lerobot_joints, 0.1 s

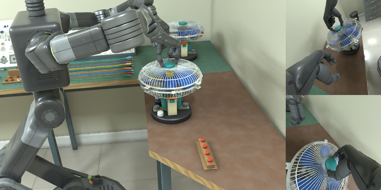R joints 118 45 -109 120 -111 68 -105, 464 -142 236, 0 0 -100, 100 10 0, 28, tips 14 17 124, 15 75 125, 6 45 63, -10 43 56, -22 42 51. L joints 75 38 -57 97 88 -77 -14, 490 94 228, 0 0 -100, -37 93 0, 37, tips 15 -21 124, 24 -72 125, 6 -73 125, -10 -40 66, -21 -39 60. Torso joints 314. Camera 110 -1194 688, 19 86 -47, 96 -26 -7
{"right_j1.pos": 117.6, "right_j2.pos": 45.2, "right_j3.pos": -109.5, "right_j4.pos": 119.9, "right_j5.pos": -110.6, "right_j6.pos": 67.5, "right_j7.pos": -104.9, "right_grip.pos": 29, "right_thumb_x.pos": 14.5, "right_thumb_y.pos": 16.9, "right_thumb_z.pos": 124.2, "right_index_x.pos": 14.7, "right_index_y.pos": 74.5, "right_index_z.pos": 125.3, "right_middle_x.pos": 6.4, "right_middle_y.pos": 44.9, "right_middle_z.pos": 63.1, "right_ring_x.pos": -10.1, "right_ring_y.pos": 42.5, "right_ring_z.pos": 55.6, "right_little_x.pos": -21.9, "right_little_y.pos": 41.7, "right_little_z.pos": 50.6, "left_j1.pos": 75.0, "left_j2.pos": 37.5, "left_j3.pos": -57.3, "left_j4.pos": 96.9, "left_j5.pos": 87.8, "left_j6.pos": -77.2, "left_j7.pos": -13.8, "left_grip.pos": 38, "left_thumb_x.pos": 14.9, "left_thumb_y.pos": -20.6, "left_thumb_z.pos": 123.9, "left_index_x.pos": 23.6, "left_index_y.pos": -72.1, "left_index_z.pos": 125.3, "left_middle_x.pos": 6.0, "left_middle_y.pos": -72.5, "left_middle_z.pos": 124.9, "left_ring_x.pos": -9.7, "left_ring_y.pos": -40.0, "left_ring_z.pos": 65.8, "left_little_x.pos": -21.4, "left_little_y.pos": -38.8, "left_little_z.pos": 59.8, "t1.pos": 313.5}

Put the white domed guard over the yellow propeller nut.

{"right_j1.pos": 117.3, "right_j2.pos": 45.2, "right_j3.pos": -109.4, "right_j4.pos": 119.6, "right_j5.pos": -110.7, "right_j6.pos": 67.4, "right_j7.pos": -104.4, "right_grip.pos": 13, "right_thumb_x.pos": 15.3, "right_thumb_y.pos": 28.8, "right_thumb_z.pos": 122.5, "right_index_x.pos": 16.0, "right_index_y.pos": 62.7, "right_index_z.pos": 123.3, "right_middle_x.pos": 6.5, "right_middle_y.pos": 44.9, "right_middle_z.pos": 63.0, "right_ring_x.pos": -10.6, "right_ring_y.pos": 42.1, "right_ring_z.pos": 56.1, "right_little_x.pos": -21.5, "right_little_y.pos": 41.7, "right_little_z.pos": 50.7, "left_j1.pos": 75.0, "left_j2.pos": 37.5, "left_j3.pos": -57.4, "left_j4.pos": 96.9, "left_j5.pos": 87.8, "left_j6.pos": -77.2, "left_j7.pos": -13.8, "left_grip.pos": 38, "left_thumb_x.pos": 14.7, "left_thumb_y.pos": -20.2, "left_thumb_z.pos": 124.0, "left_index_x.pos": 23.4, "left_index_y.pos": -71.4, "left_index_z.pos": 125.1, "left_middle_x.pos": 6.0, "left_middle_y.pos": -72.6, "left_middle_z.pos": 124.9, "left_ring_x.pos": -9.8, "left_ring_y.pos": -40.0, "left_ring_z.pos": 65.7, "left_little_x.pos": -21.2, "left_little_y.pos": -38.7, "left_little_z.pos": 59.9, "t1.pos": 313.6}
